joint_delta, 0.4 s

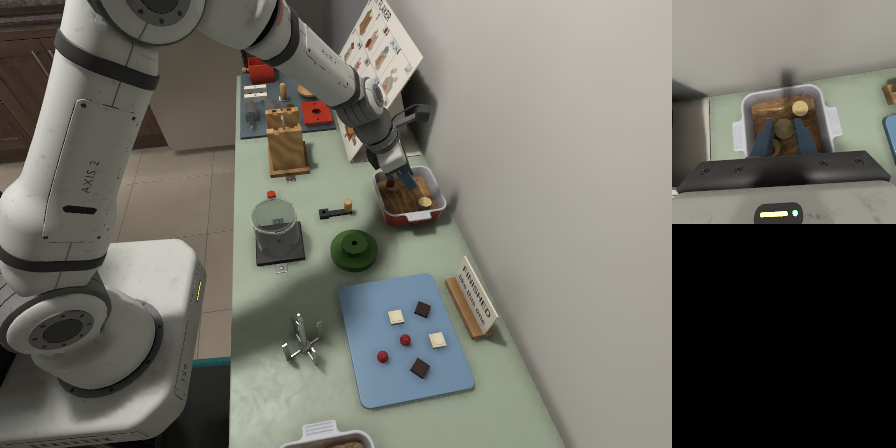R joints -34 33 103 -47 23 -106, 617 302 84, 52 1 -85, 1 -100 0, 28. Torso joints 483. Camera 416 -259 626, 5 63 -77, 100 -8 -1

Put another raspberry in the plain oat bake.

R502508504480491521499
